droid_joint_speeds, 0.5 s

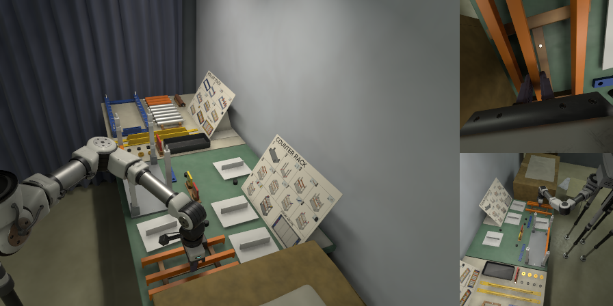R joints -58 86 104 115 100 79 121, 676 4 50, 0 0 -100, -2 100 0, 15. Torso joints 681. Base. Camera 498 -611 908, 35 76 -55, 92 -38 6

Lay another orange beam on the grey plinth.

[-0.24, 0.12, -0.17, -0.27, -0.22, 0.11, 0.01, 1.00, -0.004, 0.000, 0.000, 0.000]
